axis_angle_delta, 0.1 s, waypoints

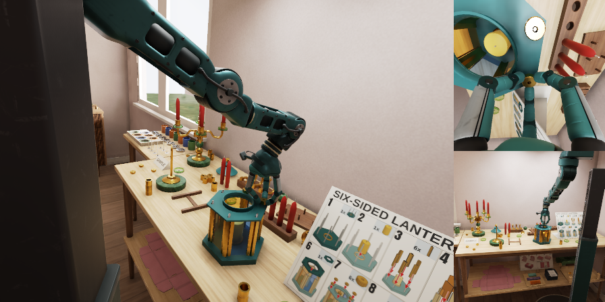R 275 -451 173, 0 -10 -100, 7 -99 10, 19, tips 0 -18 152, 15 9 152, -15 9 151. Base. Camera -343 -199 544, 93 -18 -33, -16 -98 9

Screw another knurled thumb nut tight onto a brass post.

position: -0.1 -0.1 0.3; rotation: 0.08 -0.05 -1.00 28.6; gripper: 0.4; thumb: 0.0 1.5 -0.7; index: -1.7 -1.1 -1.0; middle: 1.6 -1.0 -0.9
base: 0.0 0.0 0.0
